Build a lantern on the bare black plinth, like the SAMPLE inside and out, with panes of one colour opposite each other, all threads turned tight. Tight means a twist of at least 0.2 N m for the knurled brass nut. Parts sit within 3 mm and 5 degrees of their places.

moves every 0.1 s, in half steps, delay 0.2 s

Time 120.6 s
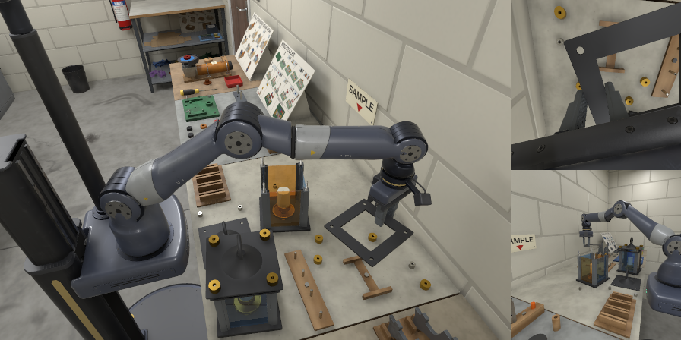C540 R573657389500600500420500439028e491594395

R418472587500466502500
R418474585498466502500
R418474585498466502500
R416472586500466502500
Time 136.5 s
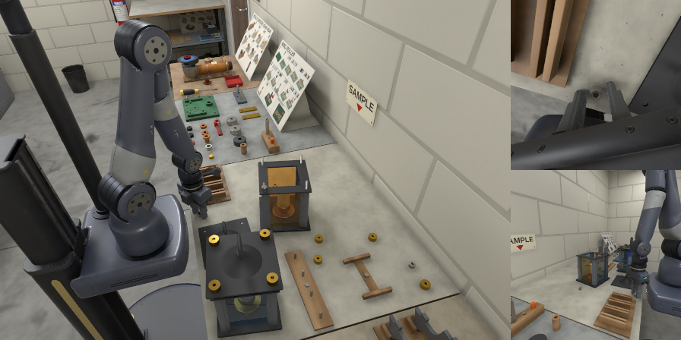C540 R447702437500600500577500437032e440560429

hold
hold
hold
R500486500500502500500
R500462500500506500500
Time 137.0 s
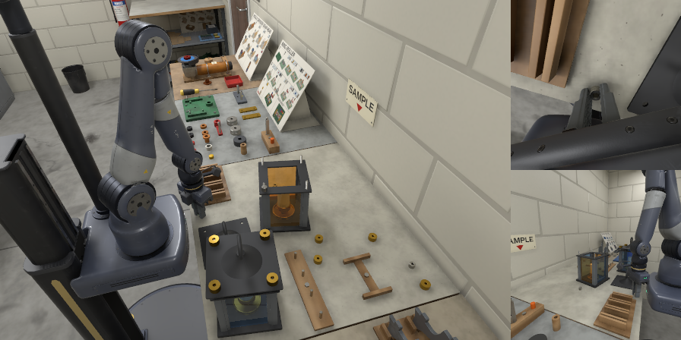C540 R447702437500600500577500437015e440560429

R500434498500508500500
R500408498500510500500
R506390498500514500500
R514384497500516502500
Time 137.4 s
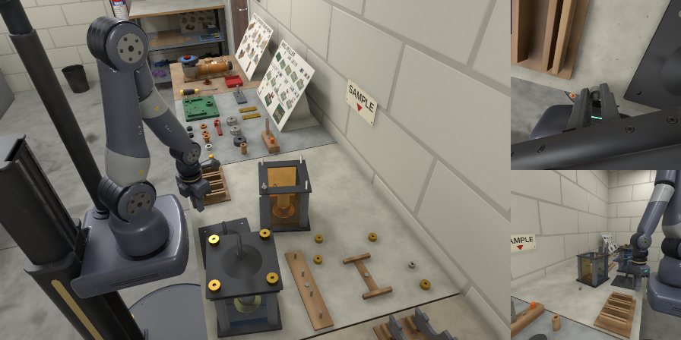C540 R447691437500600500574500433015e431555420

R533386492500518502500
R551398489498518500500
R573412485498520500500
R591428482498522500500
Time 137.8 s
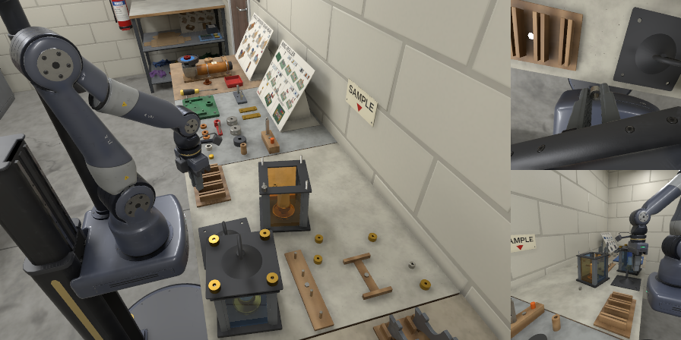C540 R452667436500600500565500424015e407552395

R606450479498522500500
R614468478500522500500
R616478476500520500500
R620484474498520498500
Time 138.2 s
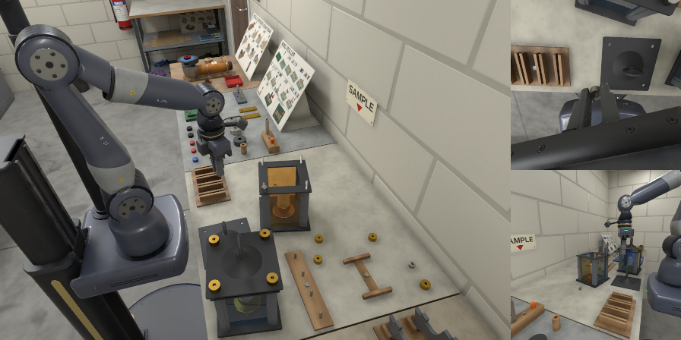C540 R472653432500600500553500415015e406552397

R620486474498520498500
R620486476500520498500
R620486476500520498500
R618488476498518498500
